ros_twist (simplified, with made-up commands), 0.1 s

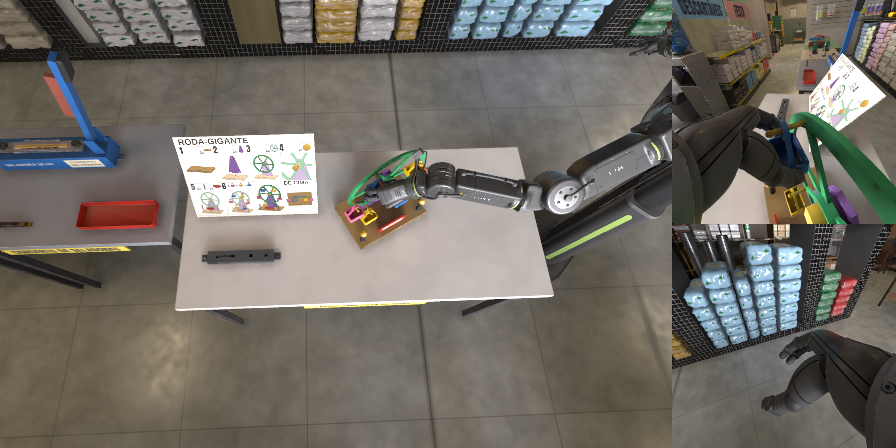R 227 -505 130, 61 12 -78, 5 -99 -10, 56, tips 12 5 104, 20 73 105, 6 74 106, -8 34 55, -18 32 50. L 541 723 288, 56 -16 -81, -28 -96 0, 46, tips 12 -9 105, 20 -68 106, 6 -68 105, -8 -35 47, -19 -35 42. Base. Camera 312 1151 1228, 24 -27 -93, -73 -68 1

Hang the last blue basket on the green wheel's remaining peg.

right_twist: {linear: {x: 0.000, y: 0.000, z: 0.000}, angular: {x: 0.00, y: 0.00, z: 0.00}}
right_gripper: {position: 0.056}
right_thumb: {thumb_x: 0.000, thumb_y: 0.000, thumb_z: 0.000}
right_index: {index_x: 0.000, index_y: 0.000, index_z: 0.000}
right_middle: {middle_x: 0.000, middle_y: 0.000, middle_z: 0.000}
right_ring: {ring_x: 0.000, ring_y: 0.000, ring_z: 0.000}
right_little: {little_x: 0.000, little_y: 0.000, little_z: 0.000}
left_twist: {linear: {x: 0.000, y: 0.000, z: 0.000}, angular: {x: 0.00, y: 0.00, z: 0.00}}
left_gripper: {position: 0.031}
left_thumb: {thumb_x: -0.003, thumb_y: 0.026, thumb_z: 0.005}
left_index: {index_x: 0.010, index_y: -0.017, index_z: 0.009}
left_middle: {middle_x: 0.000, middle_y: 0.000, middle_z: 0.000}
left_ring: {ring_x: 0.000, ring_y: 0.000, ring_z: 0.000}
left_little: {little_x: 0.000, little_y: 0.000, little_z: 0.000}
cmd_vel: {linear: {x: 0.000, y: 0.000}, angular: {z: 0.00}}
